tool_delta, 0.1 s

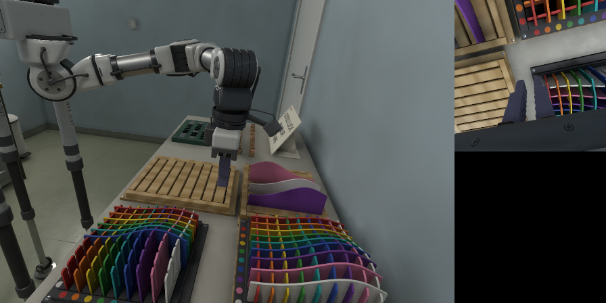R 19 278 452, 0 100 0, -10 0 -99, 12. Base. Camera 397, 4 43 90, 100 -10 0

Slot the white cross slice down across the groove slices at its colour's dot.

R549458503500500500500 B500500500
